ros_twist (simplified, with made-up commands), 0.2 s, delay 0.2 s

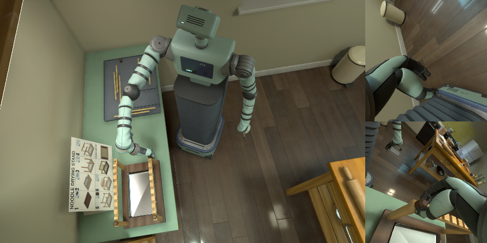R 578 -109 1045, 0 0 -100, -18 98 0, 17, tips 13 23 105, 18 53 105, 3 51 106. L 40 354 555, 5 -40 -91, 79 -55 28, 30, tips 13 -18 104, 17 -61 105, 3 -60 105. Base. Camera 824 275 2300, -36 -20 -91, -36 93 -6

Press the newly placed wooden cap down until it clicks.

right_twist: {linear: {x: -0.002, y: -0.001, z: 0.005}, angular: {x: 0.00, y: 0.00, z: 0.00}}
right_gripper: {position: 0.000}
right_thumb: {thumb_x: -0.004, thumb_y: -0.006, thumb_z: 0.006}
right_index: {index_x: 0.000, index_y: 0.000, index_z: 0.000}
right_middle: {middle_x: 0.000, middle_y: 0.000, middle_z: 0.000}
left_twist: {linear: {x: 0.000, y: 0.000, z: 0.000}, angular: {x: 0.00, y: 0.00, z: 0.00}}
left_gripper: {position: 0.030}
left_thumb: {thumb_x: 0.000, thumb_y: 0.000, thumb_z: 0.000}
left_index: {index_x: 0.000, index_y: 0.000, index_z: 0.000}
left_middle: {middle_x: 0.000, middle_y: 0.000, middle_z: 0.000}
cmd_vel: {linear: {x: 0.000, y: 0.000}, angular: {z: 0.00}}
